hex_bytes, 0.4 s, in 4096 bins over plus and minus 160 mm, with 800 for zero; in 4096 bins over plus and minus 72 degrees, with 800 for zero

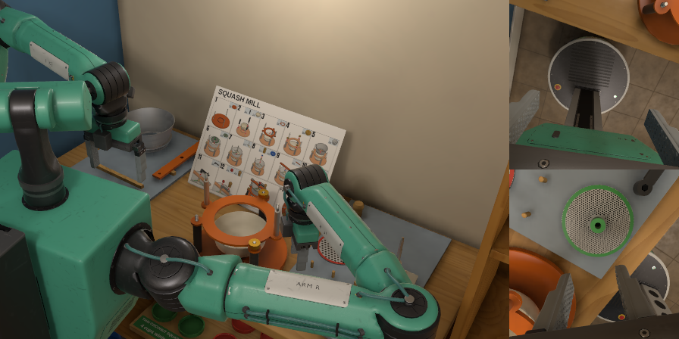R 125 961 1000, -1 100 0, 17 0 -99, 44. L -275 780 1074, 1 100 1, 91 0 -42, 110. Base. Camera 1108, 2 58 81, 100 -3 0

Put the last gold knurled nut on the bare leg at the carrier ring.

B419AF8FE8038056459968027FC801800800800000800800800
